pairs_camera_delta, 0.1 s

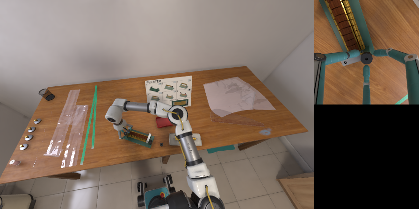R -245 224 903, 0 57 82, -92 31 -22, 35, tips 0 -24 199, 21 12 199, -21 12 200. Camera 1764, 0 -58 -82

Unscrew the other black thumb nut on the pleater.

position x=+0 y=+1 z=-1 rotation rx=-0.1 ry=-0.9 rz=-1.2 grip=-12 thumb thumb_x=+0 thumb_y=+8 thumb_z=+0 index index_x=-7 index_y=-4 index_z=+0 middle middle_x=+8 middle_y=-4 middle_z=+0
